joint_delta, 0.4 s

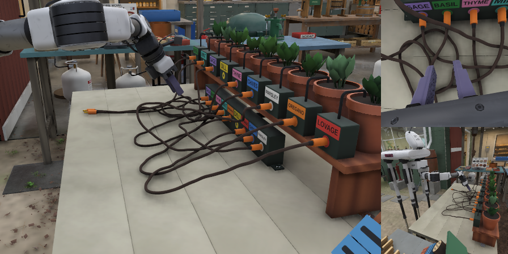R joints 42 99 -94 115 -113 68 68, 786 140 88, 52 11 -85, 20 -98 0, 27. Torso joints 586. Base. Camera 544 -943 388, 24 90 -36, 97 -26 0

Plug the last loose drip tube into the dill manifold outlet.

R595482519565611385154500 B500500500
